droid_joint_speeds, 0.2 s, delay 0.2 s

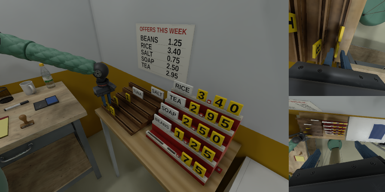R joints 136 48 -108 108 -57 98 -123, 654 -228 678, 0 0 -100, 0 -100 0, 110. L joints 68 57 -97 113 68 -72 -47, 638 289 24, 0 0 -100, -95 30 0, 22. Torso joints 889. Camera 199 -256 474, 72 45 -53, 51 -86 -3

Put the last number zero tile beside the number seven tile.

[0.00, 0.00, 0.00, 0.00, 0.00, 0.00, 0.00, 0.00, -0.02, -0.01, 0.00, -0.03, -0.02, 0.02, -0.01, 0.80, 0.000]
